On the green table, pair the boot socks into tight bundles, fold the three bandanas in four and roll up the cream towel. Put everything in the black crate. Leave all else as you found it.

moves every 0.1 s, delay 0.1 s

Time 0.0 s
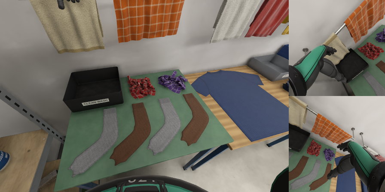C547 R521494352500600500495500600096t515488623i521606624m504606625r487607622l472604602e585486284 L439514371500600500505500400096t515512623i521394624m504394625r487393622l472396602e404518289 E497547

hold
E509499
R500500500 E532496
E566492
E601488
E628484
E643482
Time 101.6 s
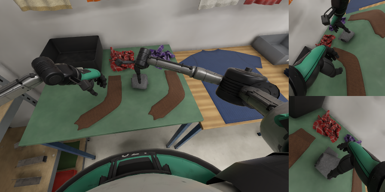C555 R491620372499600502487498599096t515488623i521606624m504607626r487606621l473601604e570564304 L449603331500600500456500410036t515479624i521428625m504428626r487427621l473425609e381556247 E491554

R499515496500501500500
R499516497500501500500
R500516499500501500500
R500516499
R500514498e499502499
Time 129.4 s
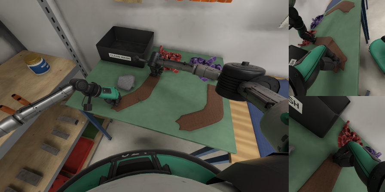C555 R515634387500600500527500596000t514540625i522551626m505551626r488547622l472549610e568561307 L461634329500600500406500467000t512450622i521453624m501450625r487453622l472451610e393570256 E491554

R498472496 L502472500
R499467495 L502466500
R501465496 L503464500
R504464497 L506464500500499500500
R507465496e515484502 L509465500500498500500
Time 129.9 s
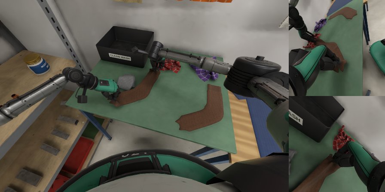C555 R515619386500600501527499596000t514540625i522551626m505552626r488547622l472549610e573556308 L463619329500600500406501467000t512450622i521453624m501450625r487453622l472451610e390566256 E491554

R511466495 L512467498500497501500
R513468493 L514468497500496501500
R514472493 L515471495499496500500
R513476493 L514475495499496500500
R511482495499500500500 L511482497500497500500
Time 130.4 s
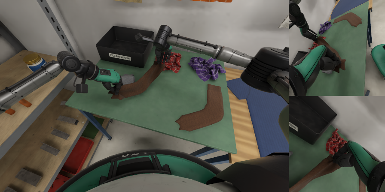C555 R521603383500600501527499596000t514540625i522551626m505552626r488547622l472549610e582549307 L469603328500600500408500461000t512449622i521453624m501450625r487453622l472451610e389562259 E491554

R508487496 L508487498500498500500
R504494498 L504494499
hold
hold
hold
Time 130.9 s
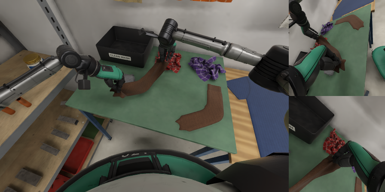C555 R524599382500600500527500596000t514540625i522551626m505552626r488547622l472549610e586547306 L472599327500600500409500459000t512449622i521453624m501450625r487453622l472451610e390561261 E491554

hold
hold
hold
hold
B500499499
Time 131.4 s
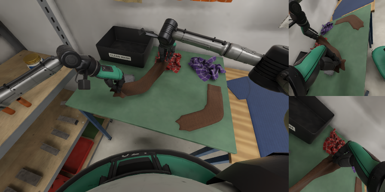C555 R523599382500600500527500596000t514540625i522551626m505552626r488547622l472549610e586547306 L472599327500600500409500459000t512449622i521453624m501450625r487453622l472451610e390561261 E491554

B500498491
B500495478
B499492463
B499489451
B499486440
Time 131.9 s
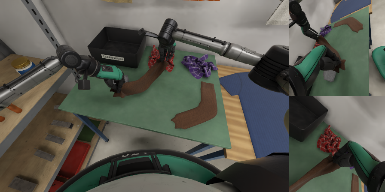C555 R524599381500600500527500596000t514540625i522551626m505552626r488547622l472549610e585547307 L472599327500600500409500459000t512449622i521453624m501450625r487453622l472451610e390561259 E491554

L502499499 B499484431
B498483424
B498482420
Rt507545473 B498482419
B498482420
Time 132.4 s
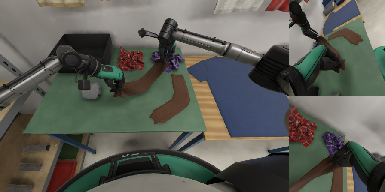C555 R524599382500600500527500596000t514540625i522551626m505552626r488547622l472549610e583547308 L472599327500600500409500459000t513449622i521453624m501450625r487453622l472451610e388561257 E491554

R500499499 B498483423
B498484429
B499486438
Lt508471481m503510495 B499488449
B500491461
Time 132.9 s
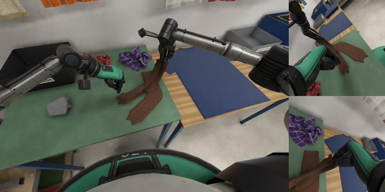C555 R523599381500600500527500596000t514540625i522550626m505552626r488547622l472549610e584547307 L472599327500600500409499459000t512446620i521454624m502452624r487453622l472451610e388561259 E491554

Lt503505502i500499500m502500500r500496500l500496500 B499494475
Ri496475487 Lt503509504i500497501m502499500 B500498489
Lt503504502i499500500
Lt503489494i499509496m501505497
Lt502495497i500506498m501504498
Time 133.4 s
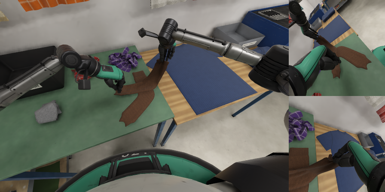C555 R523599381500600500527500596000t514541625i522548625m505553626r488547622l472549610e586547306 L472599327500600500409500459000t513447621i522451625m503450625r487449621l472447610e390561261 E491554

Lt501499498i500504499m501502499
Lt500502500i500501500
Lt499508502i500498501m500499501
Lt498508502
Lt498507501i501497501
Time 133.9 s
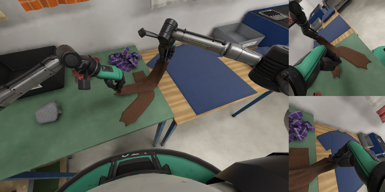C555 R523599381500600500527500596000t514541625i522548625m505553626r488547622l472549610e586547306 L472599327500600500409500459000t514449620i523452625m503451625r487449622l472447610e390561261 E491554

hold
Lt497505500
Rt506538479i497481490m500487493 L500500502t497508501i502495502m499496501r500498500l500498500
Rt505533484i497484492m499489494 L499502505t496518502i503487503m498487502r500490501l499491501
Rt504529487i498486493m499490495 L498504509t496529502i503476504m498482502r500482501l499483500
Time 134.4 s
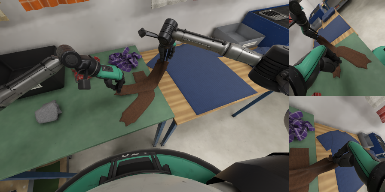C555 R523599381500600500527500596000t514541625i522548625m507553626r488547622l472549610e586547306 L471599328500600500409500459000t514450619i524452625m503451625r487448622l472446610e390561261 E491554

Rt503526489i498487494m498490496 L498507513t497531502i503477504m500478501r500480500l500482500
Rt504524491i499488495m501491496 L497508517t500518501i502481502r500487499l501488499
Rt505522491i501488495m501491496 L497510518t501507501i499491499m501492499l501493499
Rt505521492i501489495m501492496 L497511518500501500500t502501501i499494498m501497499r500498500
Ri498490496 L497512518t502499501i498496498
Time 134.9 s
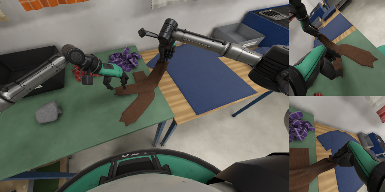C555 R523599381500600500527500596000t513541625i522548625m504553627r488547622l472549610e586547306 L470603335500600499409499459039t511482622i526428629m503427626r487427621l472425609e393562264 E491554

Rt504519493 L497512518t502499501i498498498
Ri497491496 L497513517501500500500i497500499
L497514516501501500500t501499501
Rt504518494 L497515515i499500499
Rm502493497 L497516514t501499501i499500499
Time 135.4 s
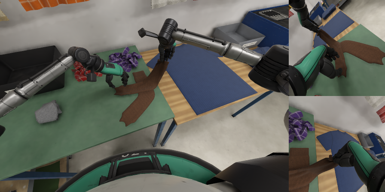C555 R523599381500600500527500596000t512541625i521548625m503553626r488547622l472549610e586547306 L469610344500600500408500461039t513480623i522426627m503426625r487426622l472424609e398565268 E491554

L497517513
L497518512501501500500t501500501i499500500m501500500
L498519511
L498520510500501500500
L499520509500501500500
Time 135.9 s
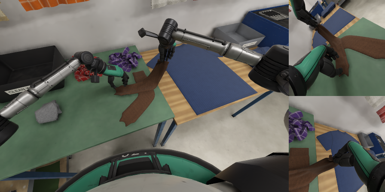C555 R523599381500600500527500596000t512541625i521548625m504553627r488547622l472549610e586547306 L467619350500600500407500462039t514480624i521426626m504426625r487426622l472424609e403567271 E491554

L499520508500502500500
L499520506
L499519505
L498518504501501500500
L499515503
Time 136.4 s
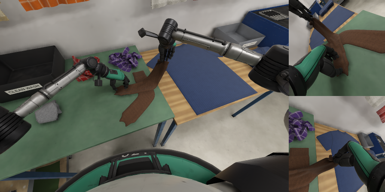C555 R523599381500600500527500596000t512541625i521548625m504553627r488547622l472549610e586547306 L467630354500600500407500464039t514480625i521426626m504426625r487426622l472424609e408570273 E491554

L499511502
L500506501
L500502500500501500500
hold
hold
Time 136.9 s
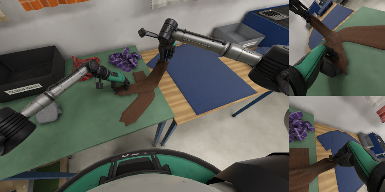C555 R523599381500600500527500596000t512541625i521548625m504553627r488547622l472549610e586547306 L467634355500600500406500466039t514480625i521426626m504426625r487426622l472424609e410571273 E491554

hold
L500501500
L500502500
L500503500
L500502500
L500502500
L500503500
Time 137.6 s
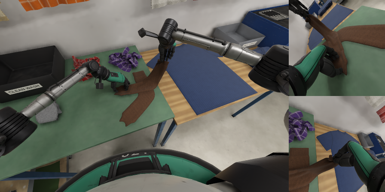C555 R523599381500600500527500596000t512541625i521548625m504553627r488547622l472549610e586547306 L466635355500600500406500466039t514480625i521426626m504426625r487426622l472424609e411572274 E491554

L500503499
L500503499
hold
hold
Lt501494500i500506500m500505500r500505500l500505500
hold
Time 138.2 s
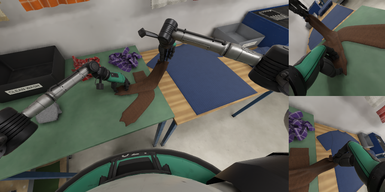C555 R523599381500600500527500596000t512541625i521548625m504553627r488547622l472549610e586547306 L467635355501600500406501466038t514480625i521427626m504427625r487426622l472425609e411572274 E491554

Li500506500m500505500r500506500l500505500
Lt500495500i500506500m500505500r500506500l500505500
Lt500495500i500506500m500505500r500506500l500505500
Lt500495500i500506500m500505500r500506500l500505500
L498504500t500495500i500506500m500505500r500506500l500505500
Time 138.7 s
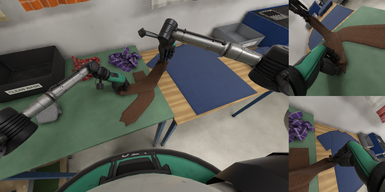C555 R523599381500600500527500596000t512541625i521548625m504553627r488547622l472549610e586547306 L467635355501600500406501466021t515471625i521436626m504435625r487436622l472433609e411572274 E491554

Lt500495500i500506500m500505500r500506500l500505500
L498503499t500495500i500507500m500505500r500506500l500505500
Lt500495499i500507499m500505500r500506500l501505500
Lt500495499i500507499m500505500r500506500l501505500
Lt500495500i500506499m500505500r500506500l500505500
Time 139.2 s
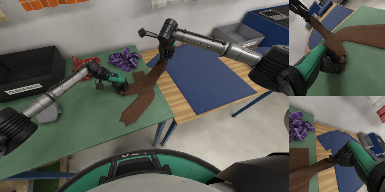C555 R523599381500600500527500596000t513541625i521548625m504553627r488547622l472549610e586547306 L467635355501600500406501466005t515465624i521446625m504443625r487445622l472441609e411572274 E491554

Li500505500m500505500r500506500l500505500
Lt500495500i500505499m500505500r500505499l500505500
Lt500493500i500506499m500505500l500505500
Lt500497499i500502499m500506500l500505500
L499504499t500492498i499505499m500502499
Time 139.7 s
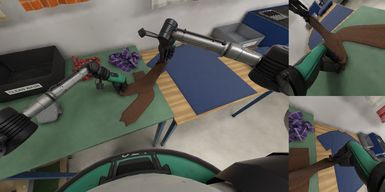C555 R523599381500600500527500596000t513541625i521548625m504553627r488547622l472549610e586547306 L467635355501600500406501466000t515463626i522448626m504449626r487453621l472449609e411572274 E491554

Lt501485495i499508497m500504498
Lt501479493i499510496m500504497
L499503500t501479493i499512496
hold
Lt501480493
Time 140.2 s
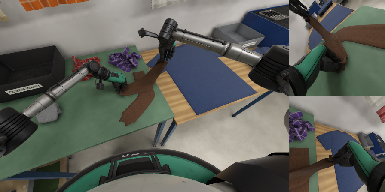C555 R523599382500600500527500596000t513541625i521548625m504553627r488547622l472549610e586547306 L467635355500600500406500466000t516463626i522449626m504450626r487453621l472451609e411572274 E491554

L499503499
Lt501479493
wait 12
L499497499
L500490499499499500500
R499500500500499500500 L501481498
R499499500500498500500 L503474497500498500500m501505498
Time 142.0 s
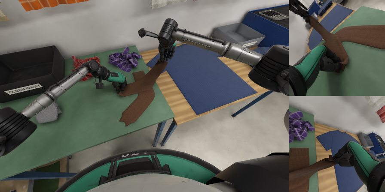C555 R523599381500600500527500596000t513541625i521548625m504553627r488547622l472549610e586547306 L467634354500600500406500465000t516463626i523449626m504450626r487453621l472451609e410571274 E491554

R499500500500498500500 L504469495500497500500
R499500501500497500500 L505468492500496500500
R498501502500495500500 L507468489500496500500
R497500503500494500500 L508470486500495500500
R496501503500494500500 L509473483500494500500
